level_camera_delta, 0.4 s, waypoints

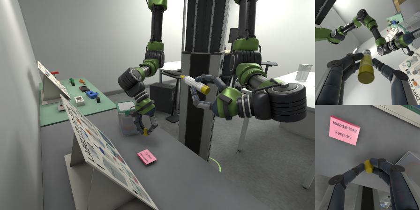R -54 387 618, 0 100 0, -86 0 51, 9, tips 0 -13 144, 12 13 146, -12 14 145. L 128 152 512, -59 -22 78, -61 75 -25, 15, tips 0 16 144, 12 -17 146, -12 -16 146. Base. Camera 457, 0 39 92, 100 1 0

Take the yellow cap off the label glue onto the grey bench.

R499525498499500504491t500517492i500486494m500483493 L500500500500500500485t500483493i500519491m500515494 B500500500
